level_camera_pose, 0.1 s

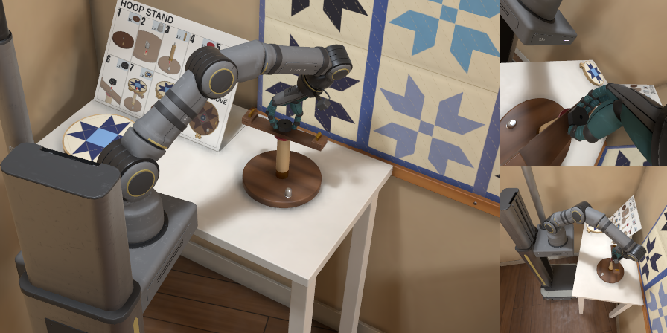R 98 1238 1554, 1 100 1, -97 1 23, 30, tips 13 17 104, 21 59 105, 5 60 105. Base. Camera 1425, 1 66 75, 100 -1 0
R525809639501600501403501523030t500500500i500500500m500500500 B500500500

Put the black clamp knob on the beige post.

R525809639501600500437501578014t502516497i498492499m500493498
